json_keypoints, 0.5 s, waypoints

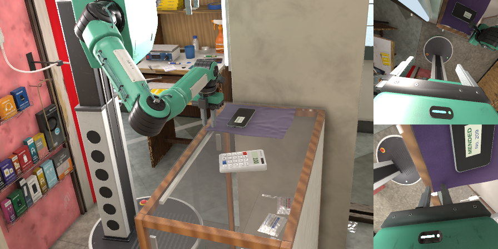R 402 -134 23, -1 -1 -100, 96 -26 -1, 26. L 314 108 402, 0 0 -100, 0 -100 0, 110. Camera 737 -1500 723, -27 86 -44, 96 25 -10
{"right": {"points": [402.9, -132.6, 142.8, 379.9, -127.5, 22.9, 424.2, -139.5, 22.7]}, "left": {"points": [314.4, 108.1, 521.5, 314.4, 43.2, 401.5, 314.2, 173.2, 401.6]}}

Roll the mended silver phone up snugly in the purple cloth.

{"right": {"points": [407.2, -132.7, 129.4, 392.8, -130.0, 9.3, 421.4, -137.8, 9.4]}, "left": {"points": [313.7, 107.9, 521.6, 313.9, 43.0, 401.6, 313.7, 173.0, 401.7]}}
